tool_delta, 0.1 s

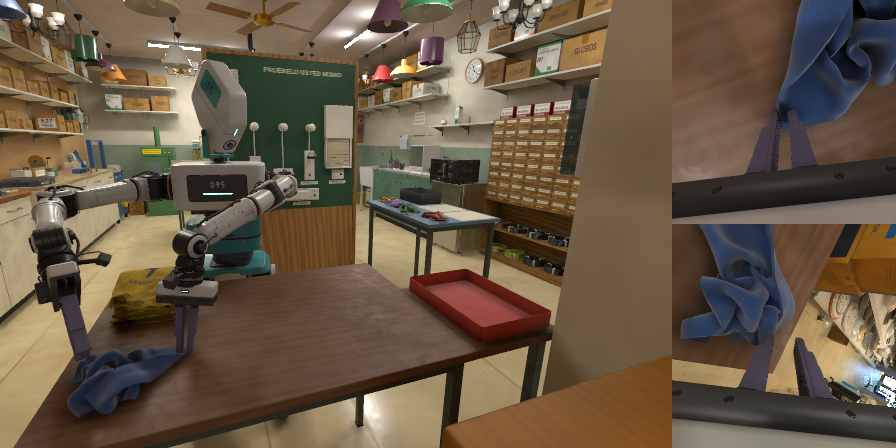R -498 399 576, 50 72 -49, 51 -70 -50, 29. L -369 490 723, -11 99 -10, -99 -12 -10, 13. Base. Camera 1306, 0 24 97, 100 0 0

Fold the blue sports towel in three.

R502503484500501500500 L499502501497500500498 B500500500
